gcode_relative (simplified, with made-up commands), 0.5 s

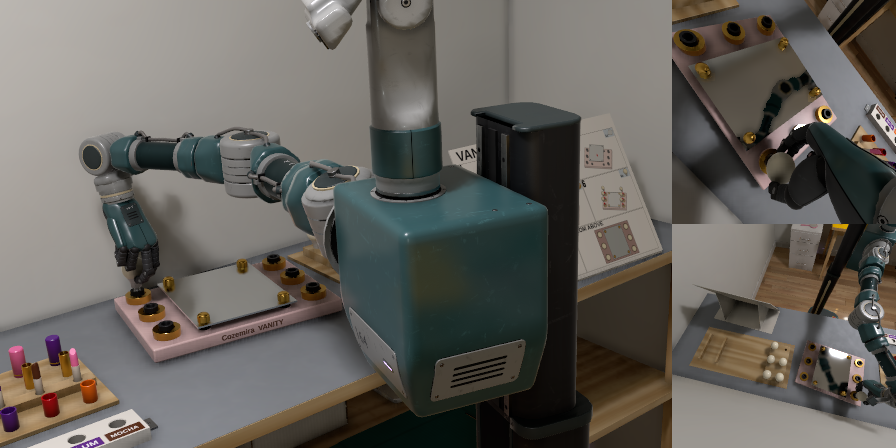R 284 -755 96, 20 -39 -90, -42 80 -44, 37, tips 15 20 124, 24 73 126, 6 72 125, -10 40 66, -21 39 59. Base. Camera 414 821 677, -30 -90 -32, -94 34 -7

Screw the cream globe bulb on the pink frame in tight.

G91 G1 X0.6 Y-0.6 Z0.6 A0.1 B0.2 C-23.2 S21.3
M100 (thumb) 0.0 4.7 -1.1
M100 (index) -0.6 -4.1 -0.5
M100 (middle) 0.4 -3.3 0.1
M100 (ring) 0.0 0.0 -2.7
M100 (little) 1.0 0.6 -2.7
